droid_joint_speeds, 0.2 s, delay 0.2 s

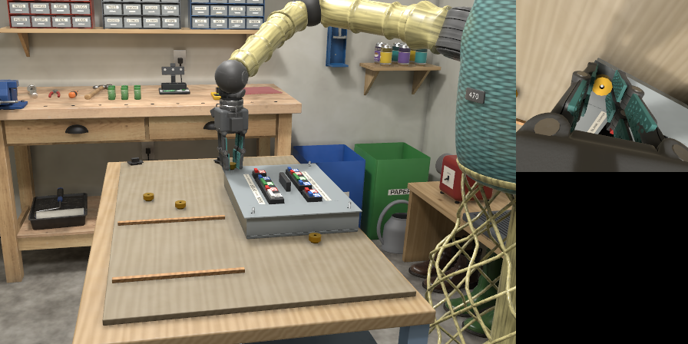R joints 107 64 55 112 -90 -69 131, 662 -381 89, 0 1 -100, -100 -7 0, 24. Torso joints 747. Base. Camera 1054 1020 528, -30 -90 -31, -95 31 2

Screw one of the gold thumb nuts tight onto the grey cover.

[-0.06, 0.00, 0.09, 0.00, -0.02, -0.08, 0.39, 0.82, -0.004, 0.000, 0.000, 0.00]
